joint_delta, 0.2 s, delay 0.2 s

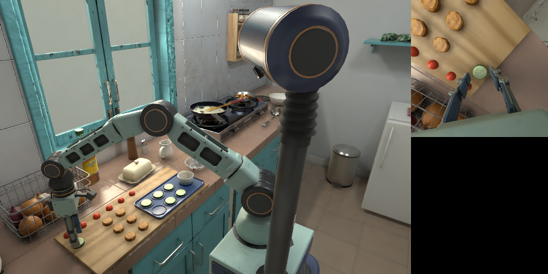R joints -22 49 14 73 -12 59 -16, 557 305 53, 0 0 -100, -80 60 0, 56. Torso joints 319. Base. Camera -209 618 750, 52 -74 -42, -82 -58 0

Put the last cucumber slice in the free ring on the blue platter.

R498514498501498485502500 B500500500
